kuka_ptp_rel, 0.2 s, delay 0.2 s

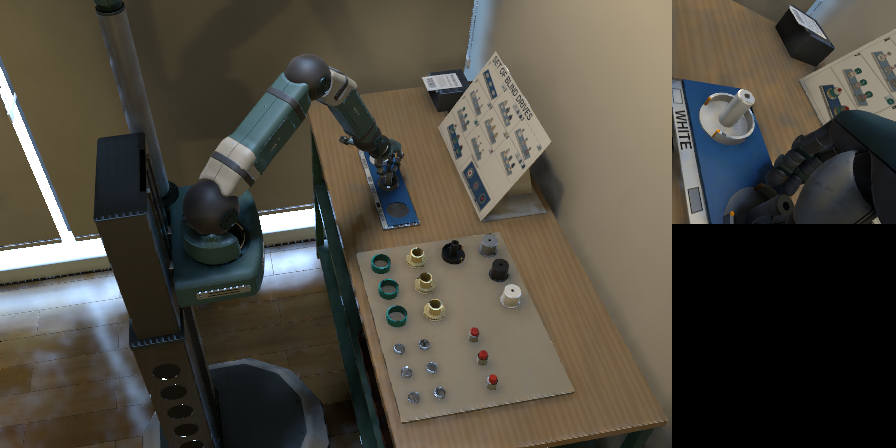R joints -38 57 94 -8 0, 545 399 59, 1 1 -100, 79 62 2, 27, tips 15 24 125, 24 65 126, 6 68 125. Torso joints 677. Base. Camera 120 -1072 1434, 13 68 -72, 98 -20 -1

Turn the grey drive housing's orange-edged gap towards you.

PTP_REL {A1 -0.88, A2 1.05, A3 -1.32, A4 -1.33, A5 0.02}
GRIP(63.8)
SET_thumb({thumb_x 0.0, thumb_y 0.1, thumb_z 1.0})
SET_middle({middle_x 0.0, middle_y 1.1, middle_z 0.1})
